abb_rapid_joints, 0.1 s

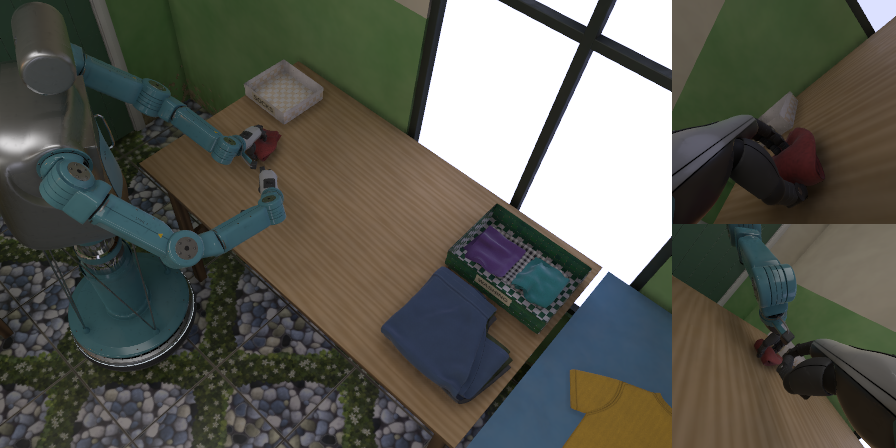R joints 50 31 -51 64 113 -52 -79, 556 -113 72, 12 42 -90, 24 87 44, 0, tips 33 78 94, 29 110 122, 6 40 64. L joints 56 -2 -76 56 -7 -95 107, 583 101 27, 24 25 -94, -64 -69 -34, 57, tips 16 -14 125, 21 -84 126, 4 -87 125. Torso joints 322. Base. Camera 304 -1265 1538, 22 53 -82, 94 -35 3
T_ROB_R: MoveAbsJ [50.4,30.6,-51.1,64.4,112.8,-52.4,-78.5], vmax, fine, tool0;
T_ROB_R: g_MoveTo 0.0;
T_ROB_R: Set_thumb [33.1,77.9,94.4];
T_ROB_R: Set_index [29.0,109.7,121.6];
T_ROB_R: Set_middle [5.8,39.9,63.6];
T_ROB_L: MoveAbsJ [55.6,-1.8,-75.7,55.5,-7.1,-94.7,107.2], vmax, fine, tool0;
T_ROB_L: g_MoveTo 56.7;
T_ROB_L: Set_thumb [15.6,-13.9,124.9];
T_ROB_L: Set_index [21.1,-83.8,126.2];
T_ROB_L: Set_middle [4.5,-87.3,125.3];
Set_torso [321.6];
Set_base [0.0,0.0,0.0];

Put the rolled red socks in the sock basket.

T_ROB_R: MoveAbsJ [50.3,30.7,-51.1,64.4,112.8,-52.4,-78.5], vmax, fine, tool0;
T_ROB_R: Set_thumb [33.1,77.8,94.3];
T_ROB_R: Set_index [29.0,110.0,121.7];
T_ROB_R: Set_middle [5.8,39.9,63.5];
T_ROB_L: MoveAbsJ [56.0,-1.8,-76.4,54.9,-6.5,-94.3,107.6], vmax, fine, tool0;
T_ROB_L: g_MoveTo 37.6;
T_ROB_L: Set_thumb [16.1,-26.0,122.8];
T_ROB_L: Set_index [21.1,-74.5,124.6];
T_ROB_L: Set_middle [4.5,-80.4,124.3];
Set_base [0.1,-0.1,0.0];
